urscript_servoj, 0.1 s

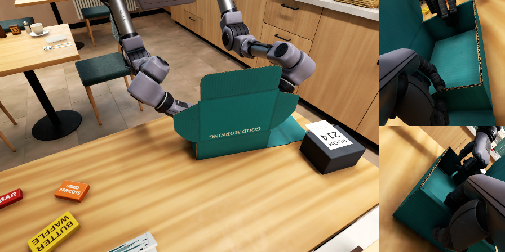R joints 26 -6 88 37 -96 -71, 563 -106 48, 14 10 -98, 17 98 13, 6, tips 14 37 123, 21 58 124, 5 58 124, -12 43 54, -28 40 51. L joints 41 -3 63 38 -94 -63, 605 123 42, -10 -9 -99, -30 95 -6, 0, tips 13 -37 109, 21 -49 109, 5 -45 62, -12 -43 55, -28 -40 50. Torso joints 438. Base. Camera 1101 -300 567, -71 25 -66, 36 93 -4
servoj([0.4614, -0.1006, 1.5312, 0.6391, -1.6678, -1.2312]) # right
rq_move(239) # right
set_thumb([0.014, 0.037, 0.123]) # right
set_index([0.021, 0.058, 0.124]) # right
set_middle([0.005, 0.058, 0.124]) # right
set_ring([-0.012, 0.043, 0.054]) # right
set_little([-0.028, 0.040, 0.051]) # right
servoj([0.7109, -0.0511, 1.1053, 0.6604, -1.6425, -1.0922]) # left
rq_move(255) # left
set_thumb([0.013, -0.037, 0.109]) # left
set_index([0.021, -0.049, 0.109]) # left
set_middle([0.005, -0.045, 0.062]) # left
set_ring([-0.012, -0.043, 0.055]) # left
set_little([-0.028, -0.040, 0.050]) # left
set_torso([0.438])
set_base([0.000, 0.000, 0.0000])

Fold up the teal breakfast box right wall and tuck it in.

servoj([0.4660, -0.0912, 1.4712, 0.6550, -1.6584, -1.2207]) # right
rq_move(240) # right
set_thumb([0.014, 0.039, 0.122]) # right
set_index([0.021, 0.060, 0.124]) # right
set_middle([0.005, 0.060, 0.124]) # right
set_ring([-0.012, 0.043, 0.056]) # right
servoj([0.7079, -0.0536, 1.0906, 0.6605, -1.6507, -1.0880]) # left
set_thumb([0.025, -0.063, 0.091]) # left
set_index([0.020, -0.027, 0.088]) # left
set_middle([0.005, -0.045, 0.063]) # left
set_ring([-0.012, -0.043, 0.056]) # left
set_little([-0.027, -0.040, 0.051]) # left
set_torso([0.436])
set_base([0.000, 0.000, -0.0002])
